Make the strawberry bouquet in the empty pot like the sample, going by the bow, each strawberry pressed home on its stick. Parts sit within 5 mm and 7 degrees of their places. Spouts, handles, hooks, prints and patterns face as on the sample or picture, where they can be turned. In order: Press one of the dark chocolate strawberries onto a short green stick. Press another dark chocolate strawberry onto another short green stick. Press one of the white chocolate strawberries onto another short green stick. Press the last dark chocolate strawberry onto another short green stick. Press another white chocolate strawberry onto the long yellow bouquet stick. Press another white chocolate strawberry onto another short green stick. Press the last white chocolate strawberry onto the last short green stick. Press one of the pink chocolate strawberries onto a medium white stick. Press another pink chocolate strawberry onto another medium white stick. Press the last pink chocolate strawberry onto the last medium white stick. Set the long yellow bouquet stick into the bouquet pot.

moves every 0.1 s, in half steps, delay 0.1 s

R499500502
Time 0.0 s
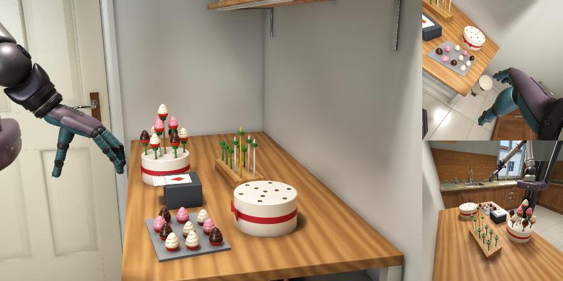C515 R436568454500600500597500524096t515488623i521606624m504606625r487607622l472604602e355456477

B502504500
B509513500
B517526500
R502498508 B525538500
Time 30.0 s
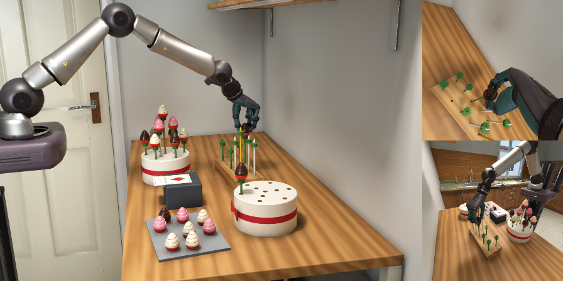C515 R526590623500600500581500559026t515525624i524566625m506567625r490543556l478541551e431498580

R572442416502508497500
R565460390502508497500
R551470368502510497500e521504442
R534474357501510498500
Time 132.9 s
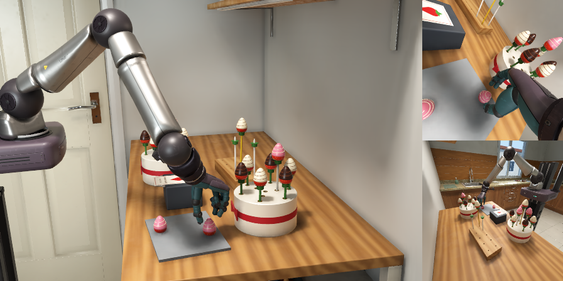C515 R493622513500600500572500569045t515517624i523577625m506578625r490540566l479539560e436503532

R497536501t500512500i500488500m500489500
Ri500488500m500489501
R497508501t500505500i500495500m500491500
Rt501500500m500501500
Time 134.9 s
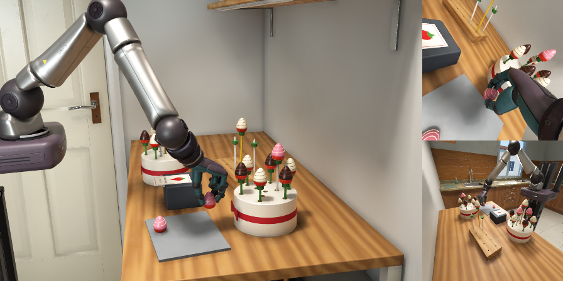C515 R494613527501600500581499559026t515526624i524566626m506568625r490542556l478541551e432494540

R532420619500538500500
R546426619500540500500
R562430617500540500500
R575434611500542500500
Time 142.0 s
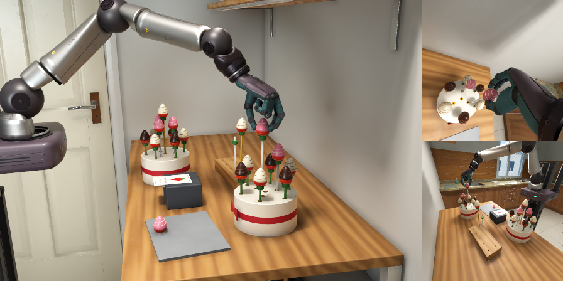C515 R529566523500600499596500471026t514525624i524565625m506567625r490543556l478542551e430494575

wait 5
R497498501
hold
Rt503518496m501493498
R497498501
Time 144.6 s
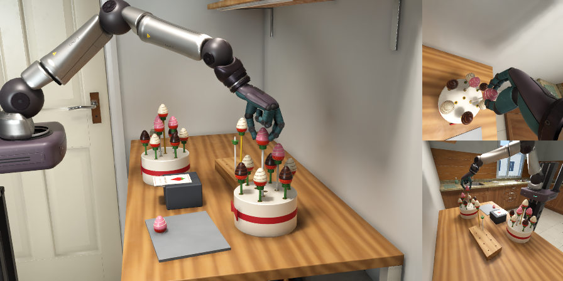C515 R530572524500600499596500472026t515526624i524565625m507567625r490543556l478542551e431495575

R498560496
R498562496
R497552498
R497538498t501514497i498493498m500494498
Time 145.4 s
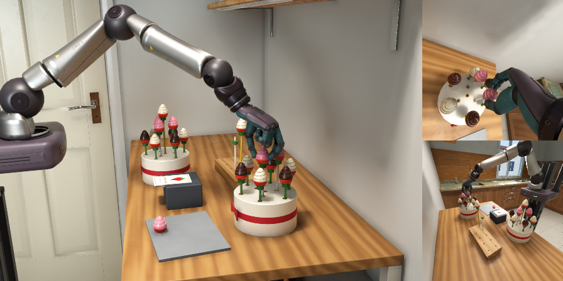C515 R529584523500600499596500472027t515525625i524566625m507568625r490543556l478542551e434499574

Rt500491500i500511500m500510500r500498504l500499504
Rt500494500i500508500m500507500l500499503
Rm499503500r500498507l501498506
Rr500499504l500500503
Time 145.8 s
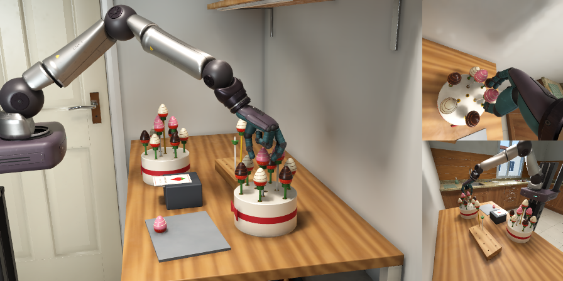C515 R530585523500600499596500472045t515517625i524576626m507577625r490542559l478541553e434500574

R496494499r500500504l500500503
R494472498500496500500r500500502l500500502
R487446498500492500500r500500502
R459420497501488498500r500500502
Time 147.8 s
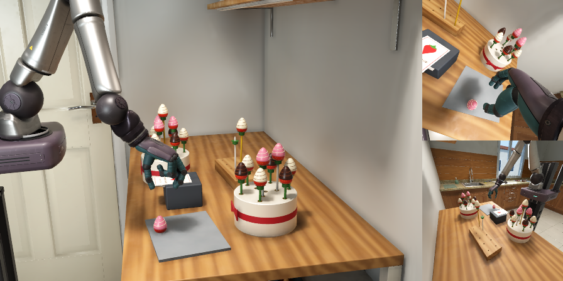C515 R464604519500600500599500516046t515516625i524577625m506577625r490540566l478539560e415477550

R485576497498488499500
R491546499
hold
hold
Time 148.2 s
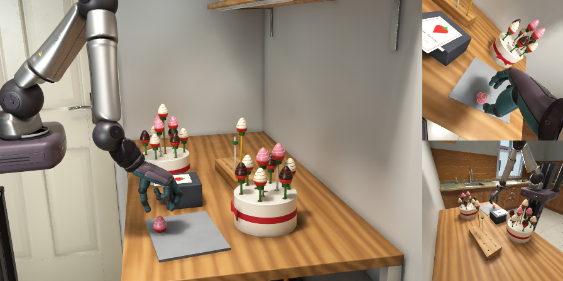C515 R461618519500600500597500523046t515516625i524577625m506577625r490540566l478539560e426487546

hold
hold
hold
R497528501
R497554501
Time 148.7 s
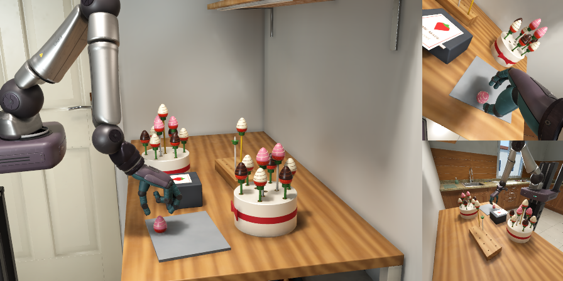C515 R461619519500600500597500524046t515516625i524577625m506577625r490540566l478539560e427488545

R497564501
R500556500t500506500i500494500m500494500
R498536499t500513500i500488500m500488500
R497520501i500488500m500488500
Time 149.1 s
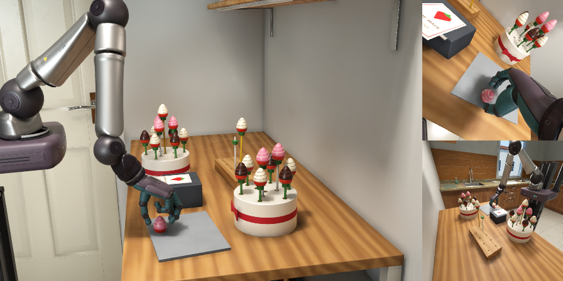C515 R461627519500600500597500524043t515517625i524576625m506575625r490540566l478539560e433495544

Rt500503499i500498499m500499499
R497504501t501508498i499498499m500498499r500501498l500501498
Rt501515496i499495498m500495498r500500497l501500497
Rt502516496i499493499m500493498r500500497l501501497
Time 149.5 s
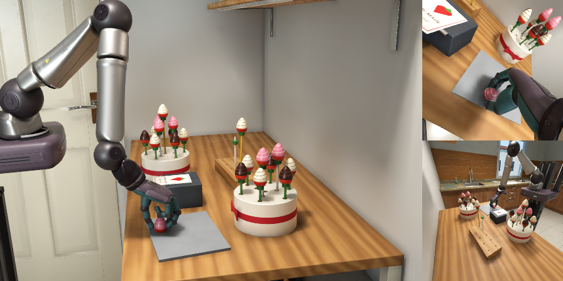C515 R460629519500600500597500524029t515525624i524569625m506569625r490540566l478539559e435497543

Rt501517496i499492499m500492498r500500497l501501497
Rr500500497
Ri499492498r500500497l500500498
Rr500500497l500500498
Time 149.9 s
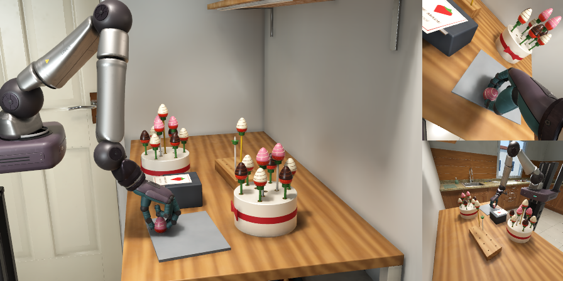C515 R460629519500600500597500524027t515526624i524567625m506568625r490540562l479540555e435497543

R498498499
R499476502500496500500i499493498r500501497l500501498
R501446506500490500500
R506408520500482500500t501514497i499494499m500493498l500501498
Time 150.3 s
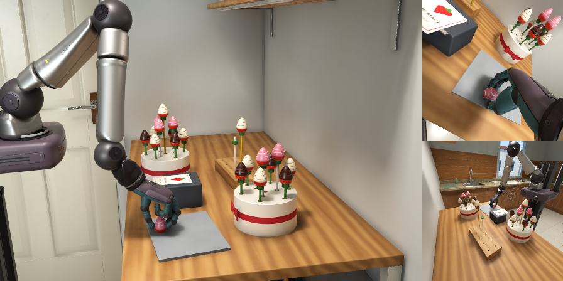C515 R460629519500600500597500524027t515526624i524567625m506568625r490540559l479540553e434497543

R511382538500476500500t501511498i499495499m500494498r500501499
R520374564500472500500l500501499
R530378582500470500500t501511497r499501499
R538392599500468500500r499501499
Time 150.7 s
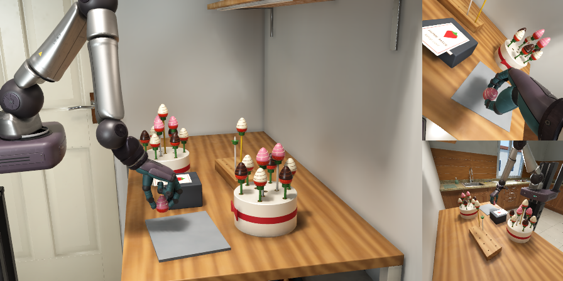C515 R462614524501600500594500534027t515526625i524568625m506568625r490541557l478542551e423484548

R544404612500468500500r499501499
R550418621502468501500
R554428626500468500500r500501500
R560438630500468500500
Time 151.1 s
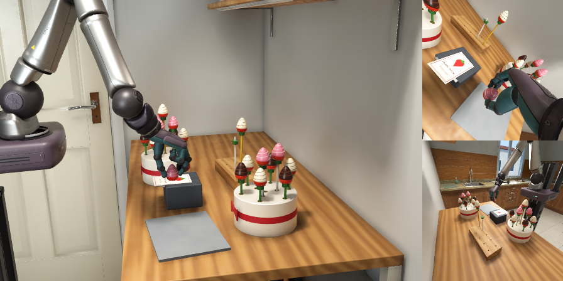C515 R469598540500600500587500550027t515526624i524568625m506568625r490542556l478542551e410474556

R564446633500468500500
R569452631502468501500e500506548
R574458632502466501500
R579462631501466498500
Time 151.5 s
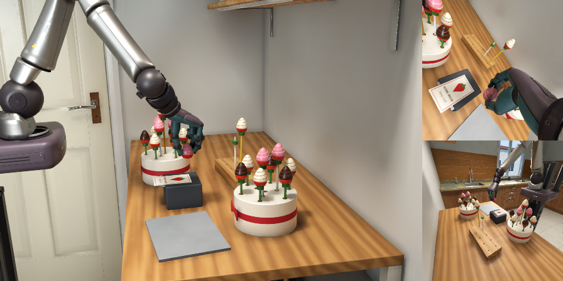C515 R478590557500600499578500562027t515526624i524568625m506568625r490543556l478542551e406472563

R583466629501468498500
R587468626501468498500
R590474621500468500500
R595480622500468500500e561558549
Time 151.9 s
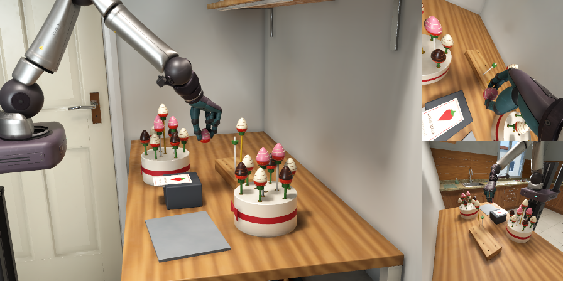C515 R492584580500600500564500577027t515526624i524568625m506568625r490543556l478542551e411476570

R595488617501468498500t502513497i499494498e568570549
R591500610501470498500t502515496i499493498m499493497
R580514593501474498500t502516496m499492497
R560528568501478498500
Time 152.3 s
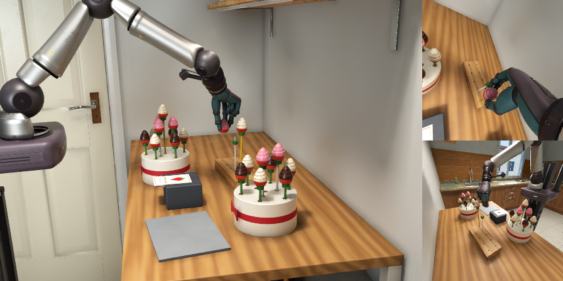C515 R508582598500600499550501587027t515526624i524567625m506568625r490543556l478542551e421486578

R538534541501484498500i499493498
R518528519
Rt501513497i499494499m500494498
Rt501511497i499495499m501495498
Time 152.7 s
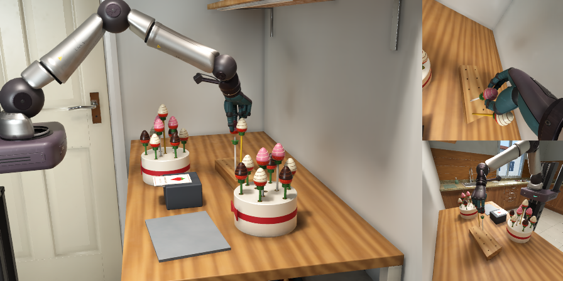C515 R516586607500600500541500591027t515526624i524567625m505568625r490543556l478542551e428495580

R500500500
hold
hold
R498504496
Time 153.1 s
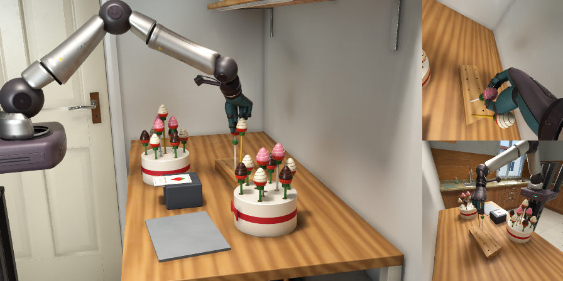C515 R516587608501600500541500591027t515526624i524568625m506568625r490543556l478542551e429496580

R496510495
R497522493
R498532496
R498536496
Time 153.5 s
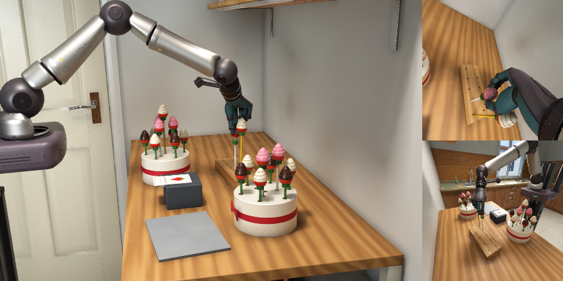C515 R516589608501600500541500591027t515526624i524568625m506568625r490543556l478542551e429496580

R498534499
R499522497500500500500
hold
R498514496t501514497i500494498m499494498
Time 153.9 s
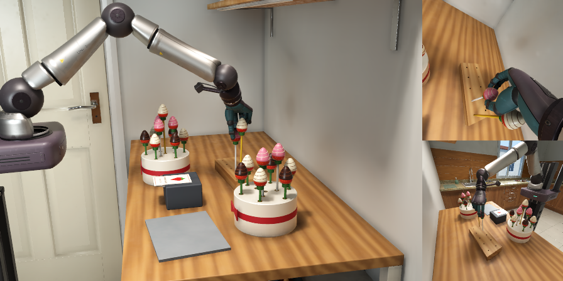C515 R516593608501600500541500591027t515525624i524567625m506568624r490543556l478542551e431498580

Rt501516496i499493498m499493498
Rt501517496
hold
R495508497
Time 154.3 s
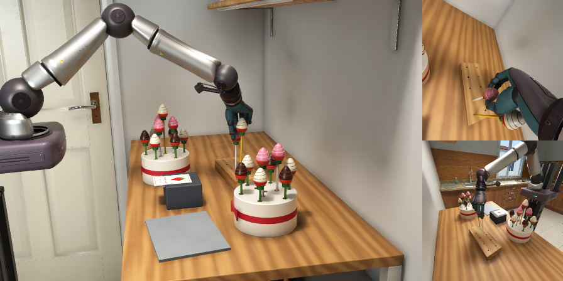C515 R516593608501600500541500591027t514525624i524567625m506568624r490543556l478542551e431498580

R495486497
R495458497
R497428498e478474505
R496400495t502513497i500494499
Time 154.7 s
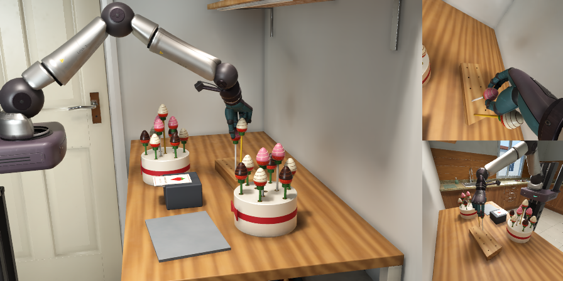C515 R516592608500600500540500591027t514526624i524567625m505568625r490543556l478542551e431497580

R485390478500502500500t502510498i500495499m500494498
R475390457500506500500
R468400424499510502500
R469410398499512502500
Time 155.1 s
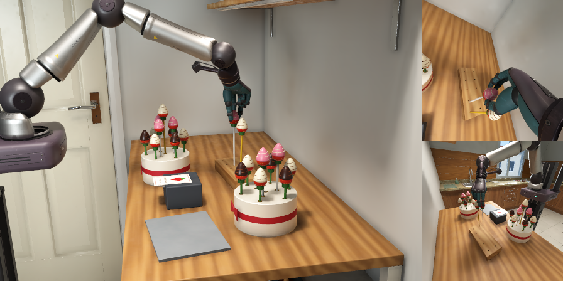C515 R515577605501600500541500591027t515526624i524568625m506568625r490543556l478542551e425490579

R487420377499516502500e470460461
R507428368500516500500e489478459
R528434366500518500500e509496458
R544436367500518500500e525510454
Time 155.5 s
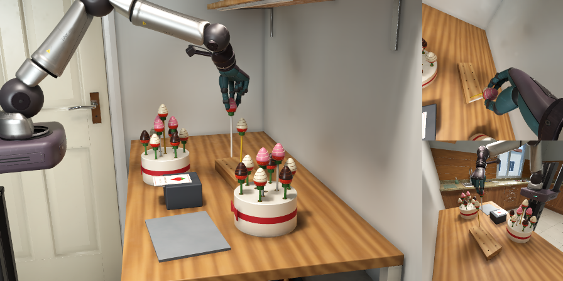C515 R512562586500600499549501587027t515525624i524568625m506568625r490543556l478542551e419483573

R553438368500518500500e537520450
R558442368501518498500e545530446
R559448366501518498500e550538442
R559458366501518498500
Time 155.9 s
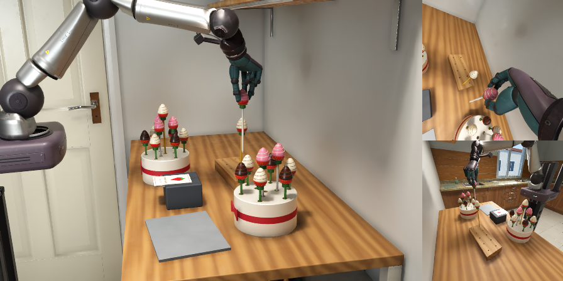C515 R519554569500600499556500583027t515525624i524568625m506568625r490543556l478542551e423485566

R551476375500518500500
R540500388500516500500
R525530404498516499500
R511554421498514499500
